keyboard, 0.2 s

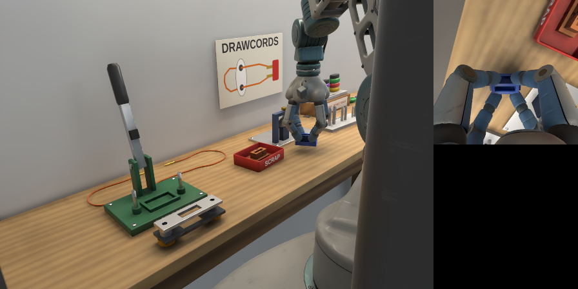R 223 299 833, 0 100 0, -38 0 92, 28, tips 0 -24 156, 25 0 156, 0 23 156, -23 0 156. Camera 1197, -2 35 94, 100 7 0

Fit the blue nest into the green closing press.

> a3 r44 s2 x15
